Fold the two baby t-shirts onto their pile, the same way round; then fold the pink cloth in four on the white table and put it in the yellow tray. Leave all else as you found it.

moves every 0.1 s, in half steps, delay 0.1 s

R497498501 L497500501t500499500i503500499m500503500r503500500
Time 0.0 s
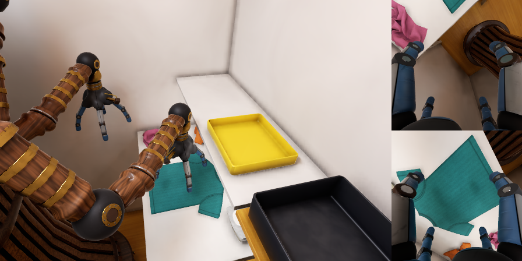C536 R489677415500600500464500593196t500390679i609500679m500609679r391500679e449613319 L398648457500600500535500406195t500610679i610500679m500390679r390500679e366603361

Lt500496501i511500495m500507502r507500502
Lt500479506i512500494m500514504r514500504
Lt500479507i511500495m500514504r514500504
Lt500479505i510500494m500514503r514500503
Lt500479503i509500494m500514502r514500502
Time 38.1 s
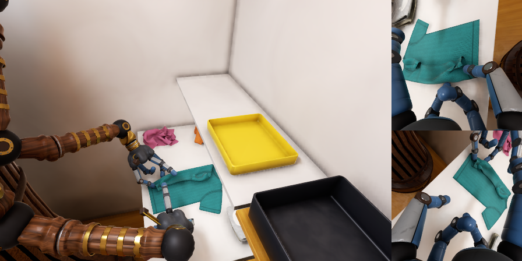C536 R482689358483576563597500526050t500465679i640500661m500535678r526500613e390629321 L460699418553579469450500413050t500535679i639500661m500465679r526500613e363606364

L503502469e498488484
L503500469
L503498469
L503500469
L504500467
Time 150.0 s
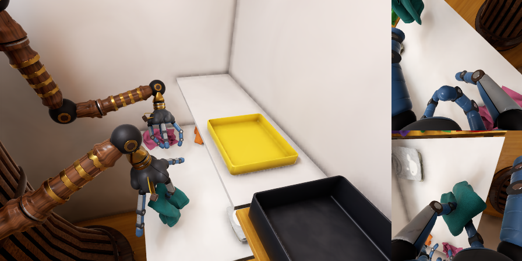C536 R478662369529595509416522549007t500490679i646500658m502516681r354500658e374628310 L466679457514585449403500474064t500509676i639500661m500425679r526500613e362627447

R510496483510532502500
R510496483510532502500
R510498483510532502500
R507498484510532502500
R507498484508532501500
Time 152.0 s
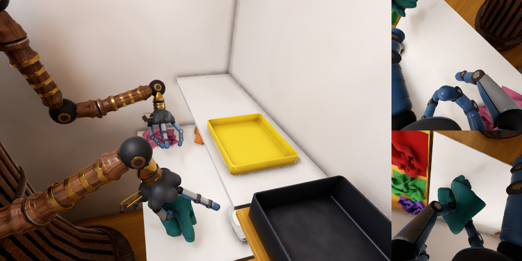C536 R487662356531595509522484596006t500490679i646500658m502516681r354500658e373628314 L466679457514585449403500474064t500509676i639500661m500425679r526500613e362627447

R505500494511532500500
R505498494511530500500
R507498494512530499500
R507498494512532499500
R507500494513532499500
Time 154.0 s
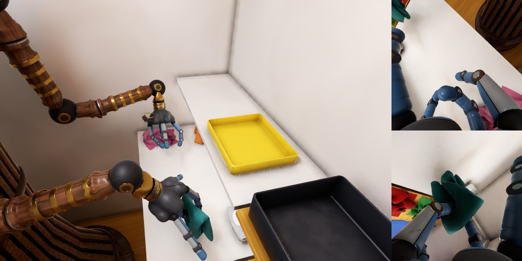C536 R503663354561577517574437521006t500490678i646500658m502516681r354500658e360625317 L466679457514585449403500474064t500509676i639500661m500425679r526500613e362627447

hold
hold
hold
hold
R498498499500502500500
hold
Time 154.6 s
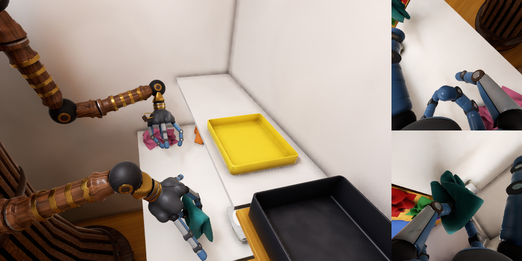C536 R503663354562577517574436521006t500490678i646500658m502516681r354500658e359625317 L466679457514585449403500474064t500509676i639500661m500425679r526500613e362627447

hold
hold
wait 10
R503500499502500496500 L503498493498500499500
R506500501501500492500 L509500489495498498500
R510502502503500488500 L516500483488498497500
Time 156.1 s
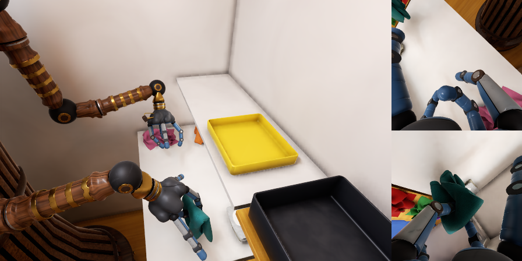C536 R503663354563576517573435520006t500490678i646500658m502516681r354500658e359625317 L466679456514584448403500474064t500509676i639500661m500425679r526500613e363627447

R512502503505500485500e489496486 L521500477485498495500
R516500503507500479500e486496483 L528502473481498494500
R520500505507500475500 L532500468477498492500
R522502505507500475500 L536500468475496491500
R521502507507500475500 L535502465474496490500
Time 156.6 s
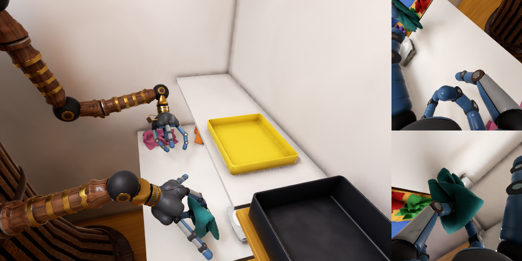C536 R508664356574565520562424517006t500491678i646500658m502516681r354500658e356624314 L473680449518575436404500472064t500509676i639500661m500425679r526500613e366626451

R522502505508500473500 L535502465474496490500e517490525
R520502505508500473500 L534502467475496491500e518490523
R517502506506500476500 L530500472479496493500
R514502504505500480500 L525500474483498494500
R511500500505500485500 L517500481487498494500
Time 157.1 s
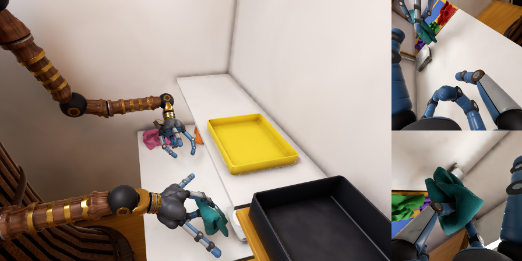C536 R515664358587544523542410512006t500491678i646500658m502517682r354500658e354623314 L484680439525556421405500470064t500509676i639500661m500425679r526500613e372623456

R506500501504500491500 L510500487489498495500
R503498499502500495500 L505500494
hold
R498498499
L497498497
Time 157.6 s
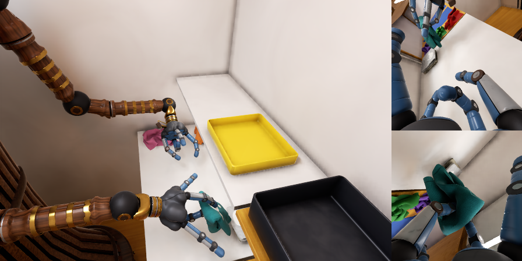C536 R517664358589537524536407510006t500491678i646500658m502517682r354500658e354623314 L486680437527550418405500469064t500509676i639500661m500425679r526500613e373623457

hold
hold
L498498499
hold
hold
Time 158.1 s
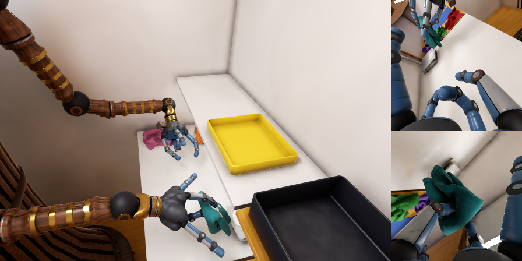C536 R517664358589537524536407510006t500491678i646500658m502517682r354500658e354623314 L486680437527550418405500469064t500509676i639500661m500425679r526500613e373623457

hold
hold
hold
hold
hold
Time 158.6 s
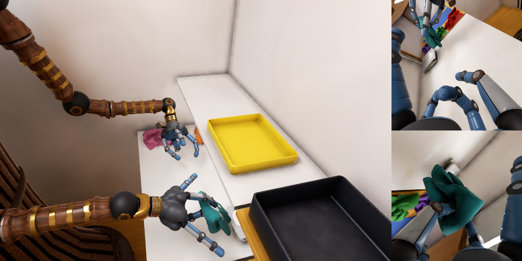C536 R517664358589537524536407510006t500491678i646500658m502517682r354500658e354623314 L486680437527550418405500469064t500509676i639500661m500425679r526500613e373623457

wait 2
R506496501501500498500
R516494503501500494500
R528492506502500490500
R535490509503500488500
R547486512504500486500
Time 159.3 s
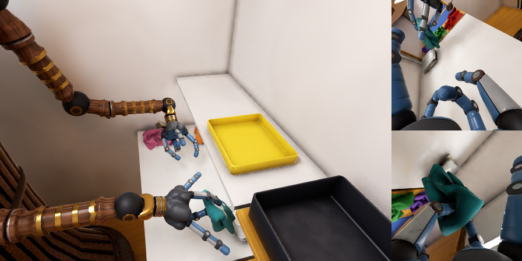C536 R523662360592531525530405508006t500491678i646500658m502517682r354500658e359624315 L486680437527550418405500469064t500509676i639500661m500425679r526500613e373623457

R554488516504500486500
R558492517503500488500
R559498516501500492500
R560500514
R559498516502498496500
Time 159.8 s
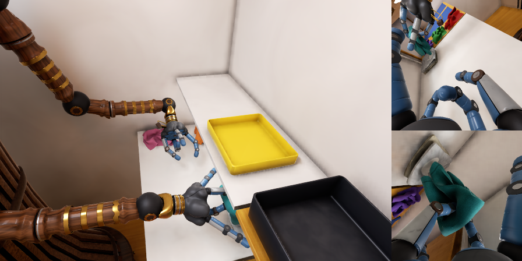C536 R539661365594522525521403506006t500491678i646500658m502517682r354500658e374628319 L486680437527550418405500469064t500509676i639500661m500425679r526500613e372623457

R560498514502500496500
R559500516502500496500
R560498514
R558498517501500498500
R559498516
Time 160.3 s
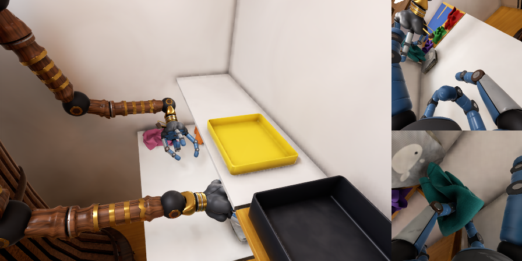C536 R557660369595519526518402505006t500491678i646500658m502517682r354500658e391629322 L486680437527550418405500469064t500509676i639500661m500425679r526500613e372623457

R560500514
R559498516501500498500
R558498517
R552498517
R542498514
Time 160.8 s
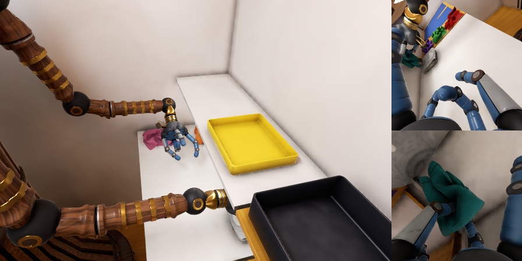C536 R573661373595517526517401505006t500491678i646500658m502517682r354500658e409627322 L486680437527550418405500469064t500509676i639500661m500425679r526500613e372623457

R528500510e541492501
R519498506e531494499
hold
R499500502
hold
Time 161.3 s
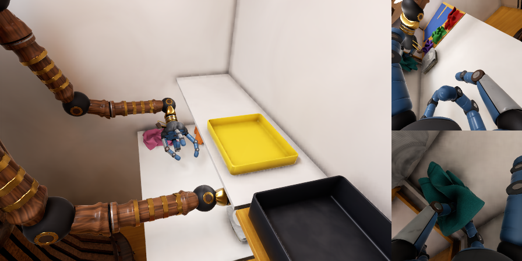C536 R578661375595518526517402504006t500491678i646500658m502517682r354500658e415626322 L486680437527550418405500469064t500509676i639500661m500425679r526500613e372623457

hold
hold
hold
hold
R498494499
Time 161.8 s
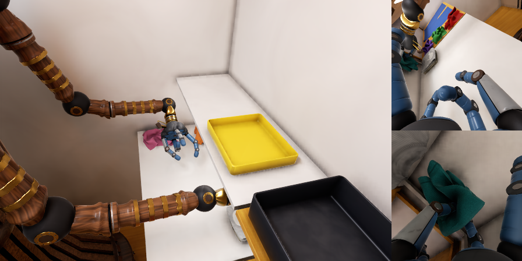C536 R578661375595518526517402505006t500491678i646500658m502517682r354500658e415626322 L486680437527550418405500469064t500509676i639500661m500425679r526500613e372623457

hold
hold
R497496497
hold
hold
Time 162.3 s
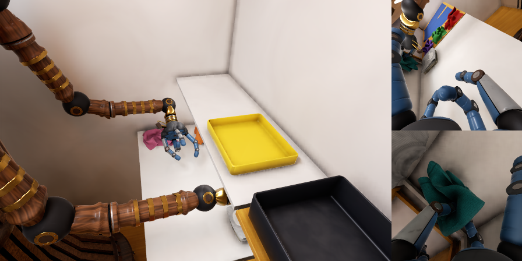C536 R578661375595518526517402505006t500491678i646500658m502517682r354500658e415626322 L486680437527550418405500469064t500509676i639500661m500425679r526500613e372623457

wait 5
R501500498
R504506500
R508510501
R507514503499500502500
R498520499498500504500
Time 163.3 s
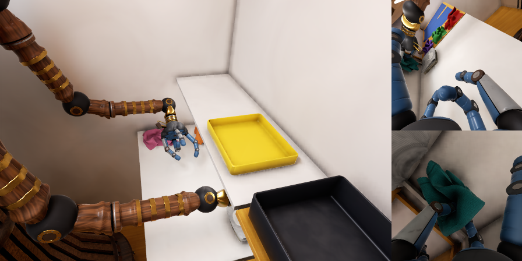C536 R580663376595518526518402505006t500491678i646500658m502517682r354500658e417626324 L486680437527550418405500469064t500509676i639500661m500425679r526500613e372623457

R489524495498500505500
R479522493499500508500
R472516490499500508500
R467514490499500508500
R468510492499500508500
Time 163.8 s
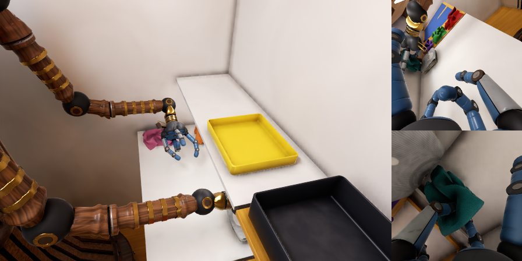C536 R575669374594524525523403506006t500491678i646500658m502517682r354500658e415626321 L486680437527550418405500469064t500509676i639500661m500425679r526500613e372623457

R469510491498500510500
R469510491496498509500
R469510491497498507500
R468512492499500508500
R468514492499500508500
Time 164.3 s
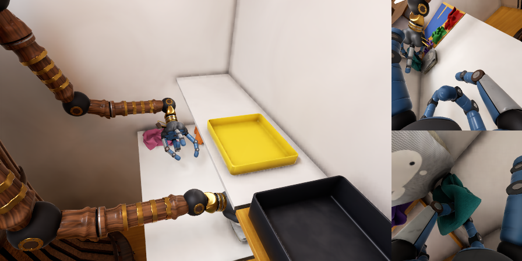C536 R566673372591533525532406509006t500491678i646500658m502517682r354500658e406628320 L486680437527550418405500469064t500509676i639500661m500425679r526500613e372623457

R469516491499500508500
R472516490498500510500
R471516491498500510500
R474516490497500507500
R474520490496500509500
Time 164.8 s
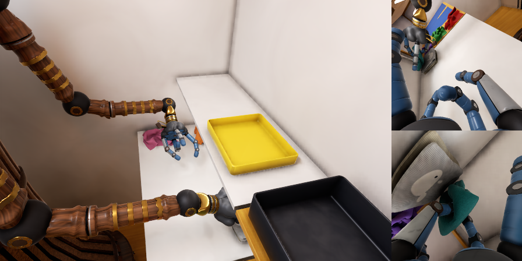C536 R559679370588541524540409511006t500491678i646500658m502517682r354500658e399629322 L486680437527550418405500469064t500509676i639500661m500425679r526500613e372623457

R474520490498502510500
R475520491498502510500
R475522493497500512500
R476522494497500512500
R481520494498500510500
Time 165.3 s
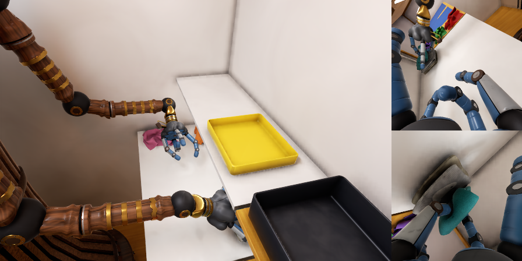C536 R552685368583550523549414513006t500491678i646500658m502517681r354500658e395629323 L486680437527550418405500469064t500509676i639500661m500425679r526500613e372623457

R485516495499500508500
R486512496499500506500
R491508496498500504500
hold
R496500498
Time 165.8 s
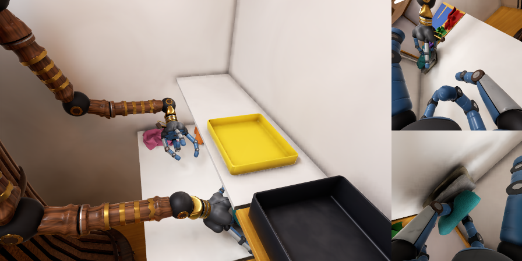C536 R549689367581554522552416515006t500491678i646500658m502517681r354500658e394629323 L486680437527550418405500469064t500509676i639500661m500425679r526500613e372623457

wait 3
Rt500497501m498506501
hold
Rm498506500
Rm499506500
Rm500506500
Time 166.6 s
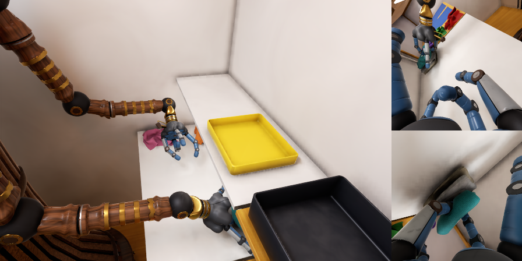C536 R549689367581555522553416515015t500488679i646500658m500522682r354500658e394629323 L486680437527550418405500469064t500509676i639500661m500425679r526500613e372623457

Rm500506500
Rm500506500
Rm500506500
Rm500506500
Rm500506500
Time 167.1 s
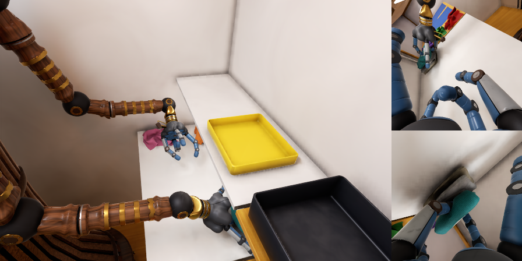C536 R549689367581555522553416515025t500488679i646500658m500532682r354500658e394629323 L486680437527550418405500469064t500509676i639500661m500425679r526500613e372623457

Rm500506500
Rm500506499
Rm500506499
Rm500506499
Rm500506499
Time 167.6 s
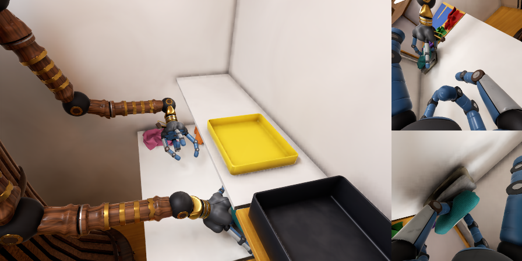C536 R549689367581555522553416515034t500488679i646500658m500541681r354500658e394629323 L486680437527550418405500469064t500509676i639500661m500425679r526500613e372623457

Rm500505499
Rm500505499
Rm500506499
Rm500507499
Rm500508500
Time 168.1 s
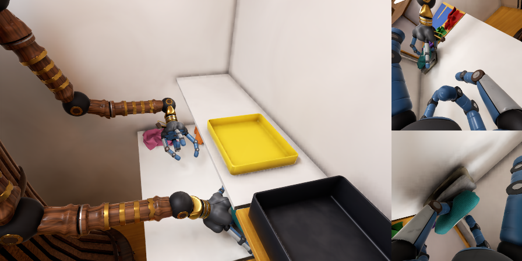C536 R549689367581555522553416515042t500488679i646500658m500549679r354500658e394629323 L486680437527550418405500469064t500509676i639500661m500425679r526500613e372623457

Rm500508500
Rm500508500
hold
hold
R495498498
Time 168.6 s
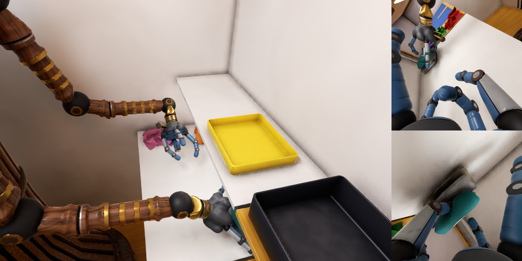C536 R549689367581555522553416515052t500488679i646500658m500559679r354500658e394629323 L486680437527550418405500469064t500509676i639500661m500425679r526500613e372623457

R491500496
R487502494
R483502494
R476502494
R473504492
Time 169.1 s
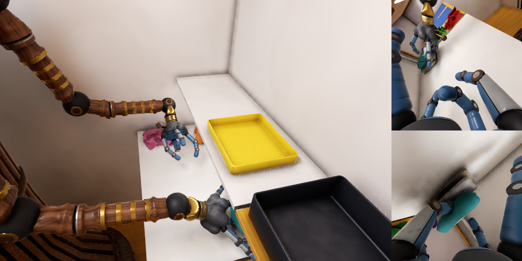C536 R546689366581555522553416515052t500488679i646500658m500560679r354500658e390629325 L486680437527550418405500469064t500509676i639500661m500425679r526500613e372623457

R473504492
R474504490t500499500
R471506491t500498500e476498515
R473506492t500496501
R473502492t500495502
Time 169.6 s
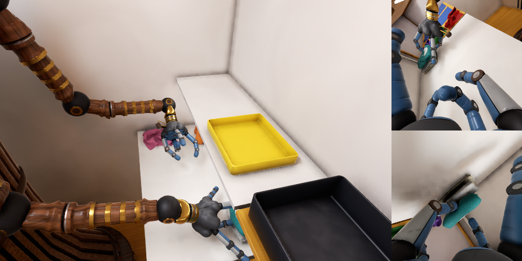C536 R538691364581555522553416515053t500487679i646500658m500560679r354500658e382628328 L486680437527550418405500469064t500509676i639500661m500425679r526500613e372623457

R473500492t500499501
R473500492t500502500
R474498490
R471498491
R473498492
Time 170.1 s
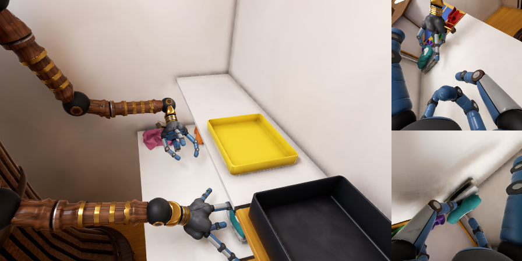C536 R532691362581555522553416515053t500487679i646500658m500560679r354500658e376628329 L486680437527550418405500469064t500509676i639500661m500425679r526500613e372623457

R476498494
R481500494
R487498494
R489498495
R493500497
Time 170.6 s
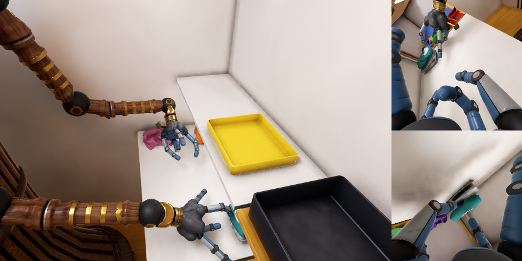C536 R527691361581555522552416515053t500487679i646500658m500560679r354500658e370627330 L486680437527550418405500469064t500509676i639500661m500425679r526500613e372623457

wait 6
R498500499
hold
hold
hold
R503490499499500502500
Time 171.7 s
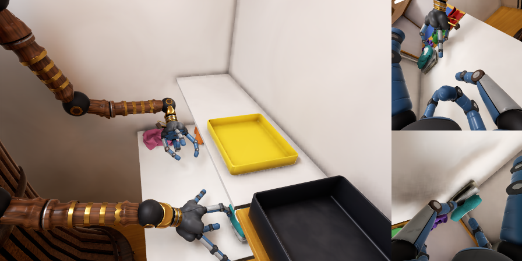C536 R526691361581555522553416515053t500487679i646500658m500560679r354500658e370627330 L486680437527550418405500469064t500509676i639500661m500425679r526500613e372623457

R507478499500500504500
R512468499499500506500
R517460501498500505500
R529456504498500505500
R540454505499500506500
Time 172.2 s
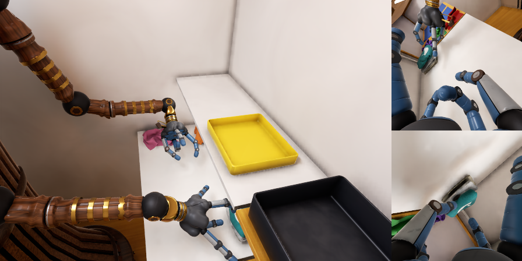C536 R531683361578559521557419516053t500487679i646500658m500560679r354500658e374627330 L486680437527550418405500469064t500509676i639500661m500425679r526500613e372623457

R551460510
R558470513499500502500
R559480516
R561484516
R561488516
